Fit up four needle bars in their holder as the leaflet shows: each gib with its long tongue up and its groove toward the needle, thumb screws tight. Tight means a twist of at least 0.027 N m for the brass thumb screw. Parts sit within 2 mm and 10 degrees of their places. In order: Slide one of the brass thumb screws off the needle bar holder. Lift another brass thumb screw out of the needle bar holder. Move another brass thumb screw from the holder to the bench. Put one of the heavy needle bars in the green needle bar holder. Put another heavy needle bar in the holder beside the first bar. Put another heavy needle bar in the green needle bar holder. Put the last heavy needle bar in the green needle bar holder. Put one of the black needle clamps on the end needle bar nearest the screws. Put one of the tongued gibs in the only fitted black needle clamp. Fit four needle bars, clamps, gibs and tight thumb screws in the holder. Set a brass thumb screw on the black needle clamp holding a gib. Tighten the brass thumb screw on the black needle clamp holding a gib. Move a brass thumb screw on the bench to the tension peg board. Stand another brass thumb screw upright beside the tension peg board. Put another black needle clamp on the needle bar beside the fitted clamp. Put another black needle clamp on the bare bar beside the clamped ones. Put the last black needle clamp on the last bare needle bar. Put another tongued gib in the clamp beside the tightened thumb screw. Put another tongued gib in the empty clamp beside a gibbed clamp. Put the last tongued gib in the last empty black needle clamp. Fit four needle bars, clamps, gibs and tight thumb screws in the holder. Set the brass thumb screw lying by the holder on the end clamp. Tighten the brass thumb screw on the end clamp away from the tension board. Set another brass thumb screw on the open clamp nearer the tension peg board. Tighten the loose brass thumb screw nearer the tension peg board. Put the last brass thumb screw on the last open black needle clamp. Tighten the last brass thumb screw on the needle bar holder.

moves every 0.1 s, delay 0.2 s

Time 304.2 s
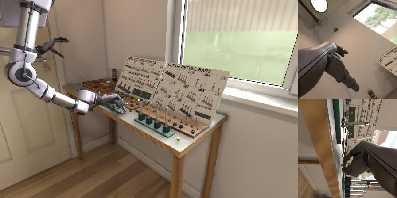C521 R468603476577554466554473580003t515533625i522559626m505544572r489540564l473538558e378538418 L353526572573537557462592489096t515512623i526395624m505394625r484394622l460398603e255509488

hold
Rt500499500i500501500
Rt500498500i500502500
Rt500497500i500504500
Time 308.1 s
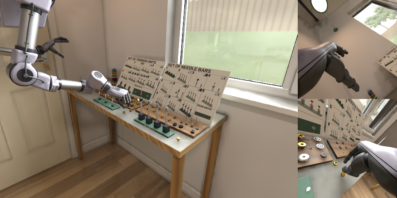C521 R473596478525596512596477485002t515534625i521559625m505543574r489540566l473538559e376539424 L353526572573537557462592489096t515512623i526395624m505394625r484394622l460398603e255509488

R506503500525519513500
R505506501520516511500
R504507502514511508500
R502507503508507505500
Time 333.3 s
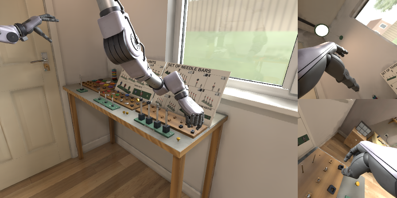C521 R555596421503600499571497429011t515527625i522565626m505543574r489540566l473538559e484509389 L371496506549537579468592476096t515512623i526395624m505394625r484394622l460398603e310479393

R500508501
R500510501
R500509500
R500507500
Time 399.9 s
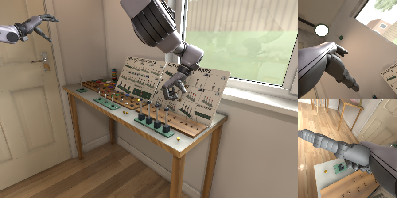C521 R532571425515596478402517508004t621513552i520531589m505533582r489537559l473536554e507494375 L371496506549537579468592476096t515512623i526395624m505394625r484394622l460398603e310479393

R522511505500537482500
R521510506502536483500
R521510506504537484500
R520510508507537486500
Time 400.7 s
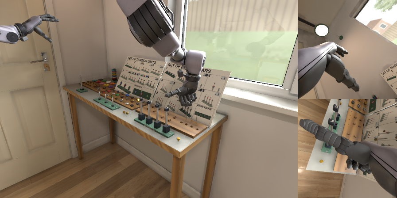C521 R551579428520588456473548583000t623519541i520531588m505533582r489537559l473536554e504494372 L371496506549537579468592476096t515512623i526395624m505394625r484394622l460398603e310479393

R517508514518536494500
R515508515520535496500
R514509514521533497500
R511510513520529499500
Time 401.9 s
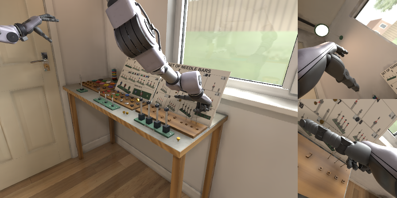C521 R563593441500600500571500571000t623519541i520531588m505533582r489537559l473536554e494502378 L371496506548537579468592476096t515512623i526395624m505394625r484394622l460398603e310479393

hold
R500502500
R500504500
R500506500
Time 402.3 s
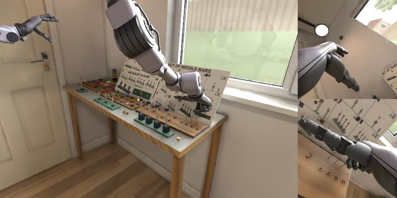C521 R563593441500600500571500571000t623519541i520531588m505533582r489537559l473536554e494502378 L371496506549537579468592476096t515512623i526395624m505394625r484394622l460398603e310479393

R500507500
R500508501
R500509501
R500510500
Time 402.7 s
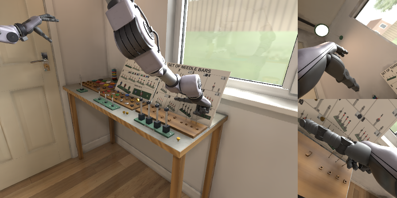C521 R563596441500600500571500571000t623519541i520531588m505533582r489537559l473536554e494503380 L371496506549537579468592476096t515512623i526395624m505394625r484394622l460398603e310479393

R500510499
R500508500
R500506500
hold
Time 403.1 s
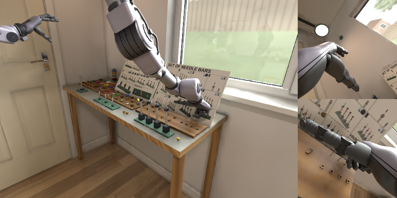C521 R563600441500600500571500571000t623519541i520531588m505533582r489537559l473536554e493504384 L371496506548537579468592476096t515512623i526395624m505394625r484394622l460398603e310479393

hold
hold
R500498500
R500496500
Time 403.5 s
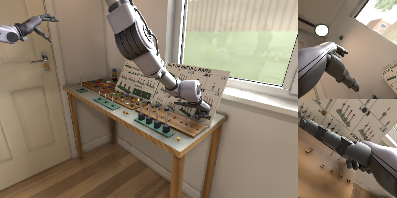C521 R563601441500600500571500571000t623519541i520531588m505533582r489537559l473536554e493505385 L371496506548537579468592476096t515512623i526395624m505394625r484394622l460398603e310479393

R500493500
R500489500
R499482500
R496474500
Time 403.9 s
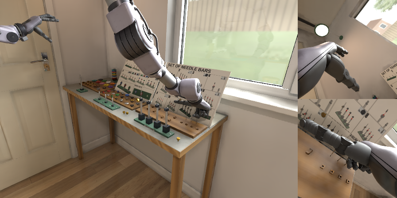C521 R563599441500600500571500571000t623519541i520531588m505533582r489537559l473536554e493504384 L371496506549537579468592476096t515512623i526395624m505394625r484394622l460398603e310479393

R488466500
R479461500499501499500
R468459500
R458459501499500499500
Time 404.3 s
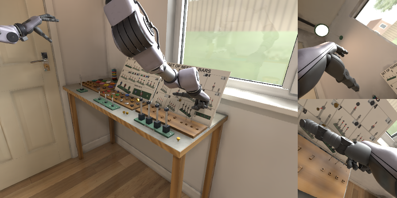C521 R560587441501600500571500570000t623519541i520531588m505533582r489537559l473536554e493501374 L371496506549537579468592476096t515512623i526395624m505394625r484394622l460398603e310479393

R449465500499500499500
R443472501499501499500
R439480501499501499500
R437484501499500499500
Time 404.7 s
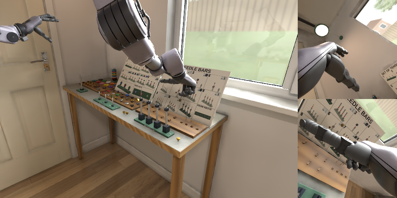C521 R542570442504600498572499570000t623519541i520531588m505533582r489537559l473536554e488495358 L371496506549537579468592476096t515512623i526395624m505394625r484394622l460398603e310479393

R438490501499500499500
R442495501499500499500
R453500501499500499500
R466503500499500499500
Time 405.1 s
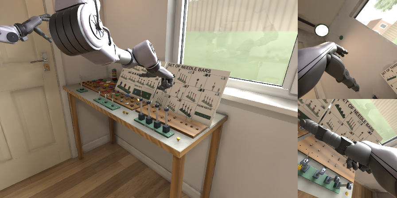C521 R516564442506600496572498569000t623519541i520531588m505533582r489537559l473536554e464499355 L371496506548537579468592476096t515512623i526395624m505394625r484394622l460398603e310479393

R480505500
R491506500
hold
R499501501
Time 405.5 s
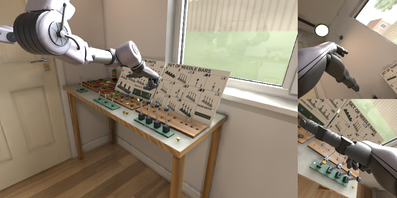C521 R503565443508600495572498569000t623519541i520531588m505533582r489537559l473536554e443501359 L371496507548537579468592476096t515512623i526395624m505394625r484394622l460398603e310479393

hold
R500500500
hold
hold
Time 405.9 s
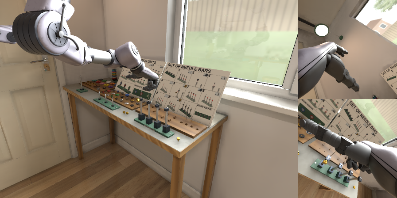C521 R503566443507600495572498569000t623519541i520531588m505533582r489537559l473536554e442501360 L371496506548537579468592476096t515512623i526395624m505394625r484394622l460398603e310479393

hold
hold
hold
hold
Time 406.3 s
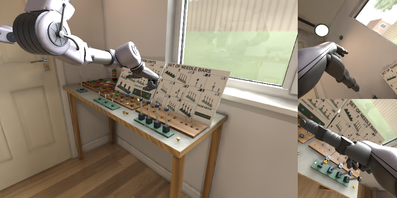C521 R503566443507600495572498569000t623519541i520531588m505533582r489537559l473536554e442501360 L371496506549537579468592476096t515512623i526395624m505394625r484394622l460398603e310479393

R500501500500501499500
R499501500501501499500
R499501500
R500502500
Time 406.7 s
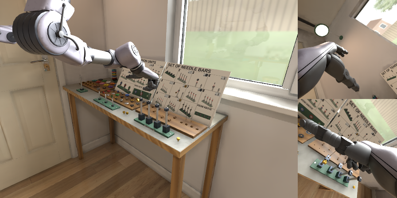C521 R503566443508600495573497568000t623519541i520531588m505533582r489537559l473536554e442501360 L371496506549537579468592476096t515512623i526395624m505394625r484394622l460398603e310479393

R500503500
R500503500
R499502499
R499502499
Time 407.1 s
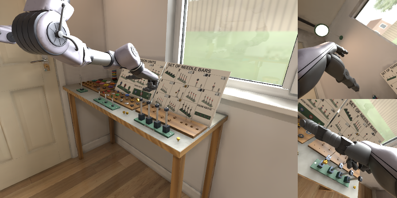C521 R503567443508600496573497568000t623519541i520531588m505533582r489537559l473536554e441501360 L371496506549537579468592476096t515512623i526395624m505394625r484394622l460398603e310479393

R499503499
R499503499
hold
R500501500
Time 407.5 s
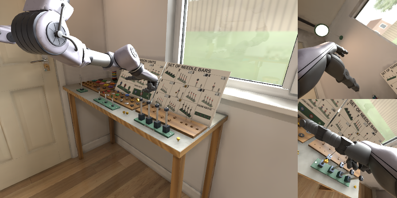C521 R503568443508600496573497568000t623519541i520531588m505533582r489537559l473536554e441501360 L371496506549537579468592476096t515512623i526395624m505394625r484394622l460398603e310479393

hold
R501501501
R502501502
hold
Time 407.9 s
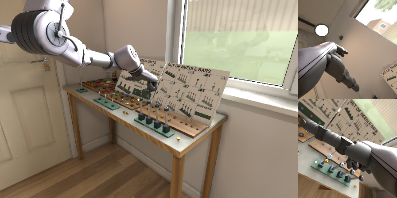C521 R503568443508600496573497568000t623519541i520531588m505533582r489537559l473536554e441501360 L371496506549537579468592476096t515512623i526395624m505394625r484394622l460398603e310479393

R501500501
R500501500
R500503500
R500504500
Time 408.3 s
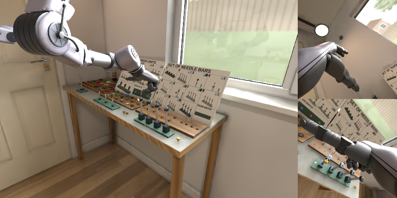C521 R503569443508600496573497568000t623519541i520531588m505533582r489537559l473536554e442501360 L371496506549537579468592476096t515512623i526395624m505394625r484394622l460398603e310479393

hold
hold
hold
R500501500
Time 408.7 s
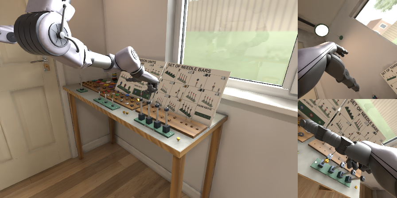C521 R503570443508600496573497568000t623519541i520531588m505533582r489537559l473536554e442501361 L371496506549537579468592476096t515512623i526395624m505394625r484394622l460398603e310479393

R500503500
R500504500
R500504500
R500503500
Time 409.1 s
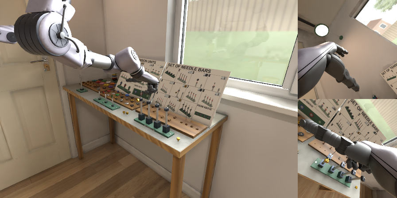C521 R503571443508600496573497568000t623519541i520531588m505533582r489537559l473536554e442501361 L371496506549537579468592476096t515512623i526395624m505394625r484394622l460398603e310479393

R500502500
hold
hold
hold
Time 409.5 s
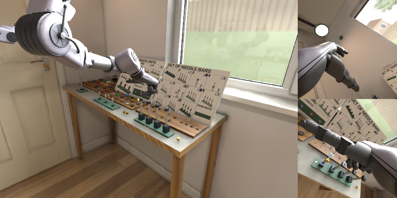C521 R503572443508600496573497568000t623519541i520531588m505533582r489537559l473536554e442501361 L371496506549537579468592476096t515512623i526395624m505394625r484394622l460398603e310479393

R499500499
R498500498
R496500496
R495500495
R494501494
R495501494
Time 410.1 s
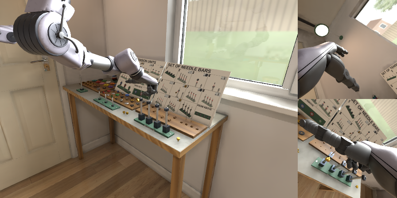C521 R502572442508600496573497568000t623519541i520531588m505533582r489537559l473536554e441501361 L371496506549537579468592476096t515512623i526395624m505394625r484394622l460398603e310479393

R496500496
R497499497
hold
hold
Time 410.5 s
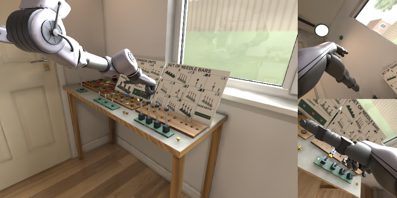C521 R500572440508600496573497568000t623519541i520531588m505533582r489537559l473536554e439500359 L371496506549537579468592476096t515512623i526395624m505394625r484394622l460398603e310479393

hold
R500498500
R500495500
R500491500
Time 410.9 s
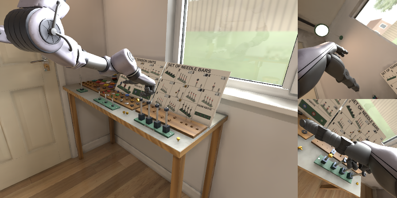C521 R500572440508600496573497568000t623519541i520531588m505533582r489537559l473536554e439499359 L371496506549537579468592476096t515512623i526395624m505394625r484394622l460398603e310479393

R500487500
R502481500
R506478501
R517476502501499500500
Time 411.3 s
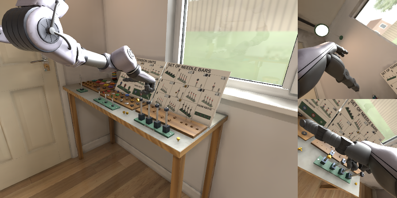C521 R500568440508600496573497568000t623519541i520531588m505533582r489537559l473536554e438499358 L371496506549537579468592476096t515512623i526395624m505394625r484394622l460398603e310479393

R528477504501499501500
R543481505
R552488508501500502500
R558498508501499503500
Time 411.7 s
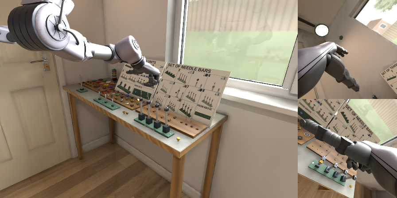C521 R506559440508600497572496569000t623519541i520531588m505533582r489537559l473536554e447498354 L371496506549537579468592476096t515512623i526395624m505394625r484394622l460398603e309479393

R561507508
R559517508500500502500
R555524507501500502500
R549533506501499502500
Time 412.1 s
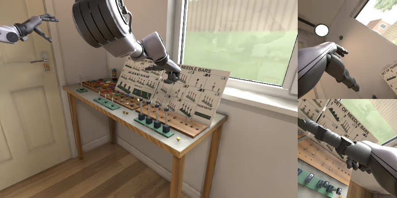C521 R530558443504600498572498570000t623519541i520531588m505533582r489537559l473536554e482493351 L371496506549537579468592476096t515512623i526395624m505394625r484394622l460398603e309479393

R543542505501499501500
R531548505501500501500
R522551503
R512545502
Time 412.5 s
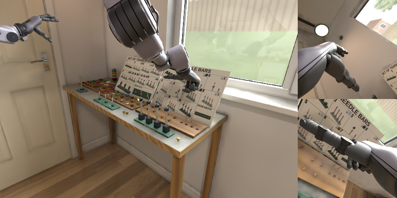C521 R551570445501600499571500570000t623519541i520531588m505533582r489537559l473536554e494495362 L371496506549537579468592476096t515512623i526395624m505394625r484394622l460398603e310479393

R505538501
R500525501500499500500
R499515501
R500506500
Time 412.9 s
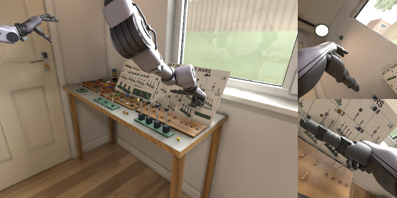C521 R558589446500600500571500570000t623519541i520531588m505533582r489537559l473536554e492503376 L371496506548537579468592476096t515512623i526395624m505394625r484394622l460398603e310479393

hold
R499501500
hold
hold
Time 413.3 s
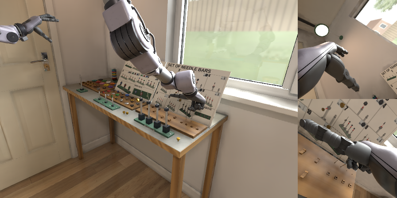C521 R558593446500600500571500571000t623519541i520531588m505533582r489537559l473536554e491504379 L371496506548537579468592476096t515512623i526395624m505394625r484394622l460398603e310479393

hold
R500501500
R500503500
R500505500
R499506500
R499507500
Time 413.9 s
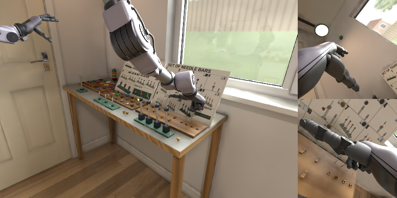C521 R558593446500600500571500571000t623519541i520531588m505533582r489537559l473536554e491504380 L371496506549537579468592476096t515512623i526395624m505394625r484394622l460398603e310479393

R500507500
R501508500
R501508500
R500509500
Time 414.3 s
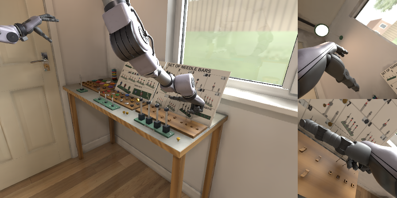C521 R558596446500600500571500571000t623519541i520531588m505533582r489537559l473536554e490505382 L371496506548537579468592476096t515512623i526395624m505394625r484394622l460398603e310479393

R500508500
R499506500
R500505500
hold
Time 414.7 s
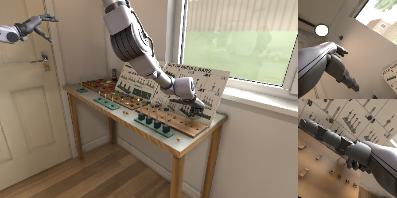C521 R558600446500600500571500571000t623519541i520531588m505533582r489537559l473536554e490506385 L371496506548537579468592476096t515512623i526395624m505394625r484394622l460398603e310479393

hold
hold
hold
R500498500
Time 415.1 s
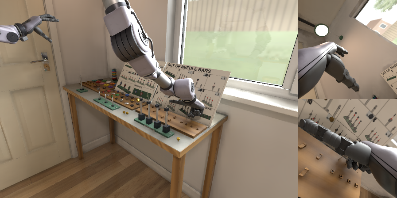C521 R558601446500600500571500571000t623519541i520531588m505533582r489537559l473536554e490506387 L371496506548537579468592476096t515512623i526395624m505394625r484394622l460398603e310479393

R500496500
R500492500
R499488500
R498481499
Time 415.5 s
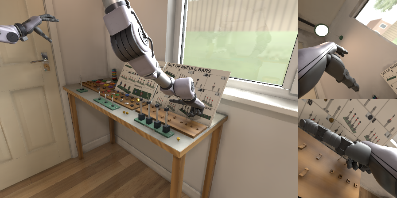C521 R558600446500600500571500571000t623519541i520531588m505533582r489537559l473536554e490506386 L371496506549537579468592476096t515512623i526395624m505394625r484394622l460398603e310479393

R496474498500500499500
R490464496
R482458494499500499500
R471455491499500499500
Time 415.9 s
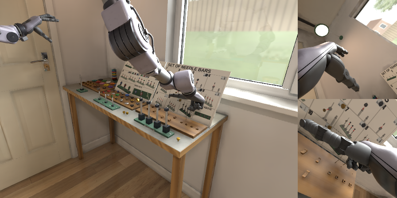C521 R557590446501600500571500571000t623519541i520531588m505533582r489537559l473536554e490504379 L371496507549537579468592476096t515512623i526395624m505394625r484394622l460398603e310479393

R461456488499500499500
R451463484499500499500
R445471482499500499500
R442481481499501499500
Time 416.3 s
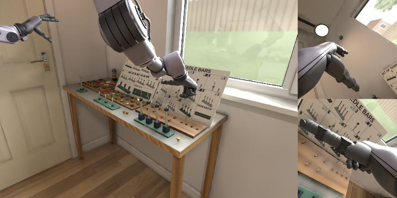C521 R544572442503600498571499570000t623519541i520531588m505533582r489537559l473536554e489496361 L371496506549537579468592476096t515512623i526395624m505394625r484394622l460398603e309479393

R445489482498501498500
R455496486
R467501490499500499500
R480504493
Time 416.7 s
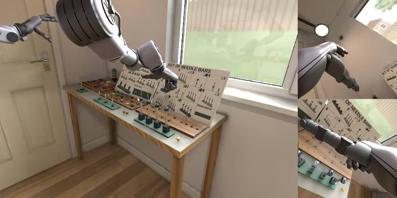C521 R521564435506600496572498570000t623519541i520531588m505533582r489537559l473536554e472493348 L371496506548537579468592476096t515512623i526395624m505394625r484394622l460398603e310479393

R490505497
hold
hold
hold
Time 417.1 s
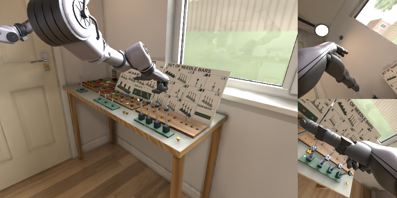C521 R513566433507600495572498570000t623519541i520531588m505533582r489537559l473536554e460494347 L371496506548537579468592476096t515512623i526395624m505394625r484394622l460398603e310479393

hold
hold
hold
hold
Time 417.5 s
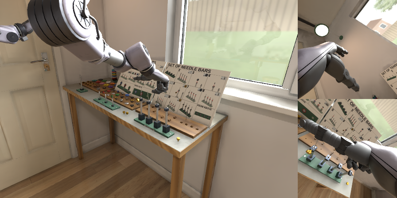C521 R513566433507600496572498570000t623519541i520531588m505533582r489537559l473536554e460494347 L371496506549537579468592476096t515512623i526395624m505394625r484394622l460398603e310479393

hold
R499501500501499499500
R498501500502498498500
R498502500502499499500
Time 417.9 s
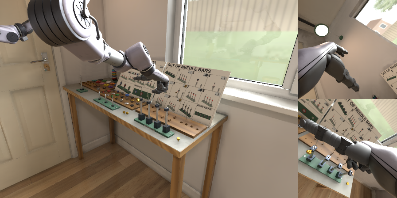C521 R513566433507600496572498570000t623519541i520531588m505533582r489537559l473536554e460494347 L371496506549537579468592476096t515512623i526395624m505394625r484394622l460398603e310479393

R500502500
R501502500
R500502500
R499503499
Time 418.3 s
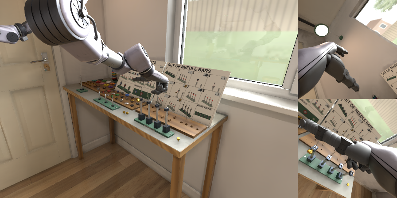C521 R513567433508600498571496571000t623519541i520531588m505533582r489537559l473536554e459493347 L371496506549537579468592476096t515512623i526395624m505394625r484394622l460398603e310479393

R498503499
R499503499
R499503499
hold
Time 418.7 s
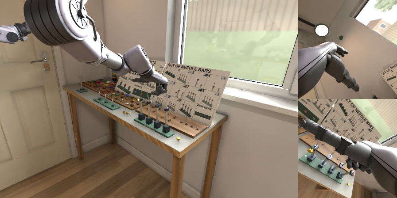C521 R513568433508600498571496571000t623519541i520531588m505533582r489537559l473536554e459493347 L371496506549537579468592476096t515512623i526395624m505394625r484394622l460398603e310479393

R500501500
R501501501
hold
R501500501
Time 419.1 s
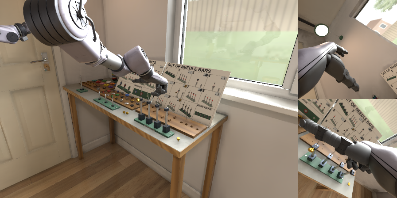C521 R513569433508600498571496571000t623519541i520531588m505533582r489537559l473536554e458494347 L371496506549537579468592476096t515512623i526395624m505394625r484394622l460398603e310479393

R502500502
hold
R500501500
R500503500
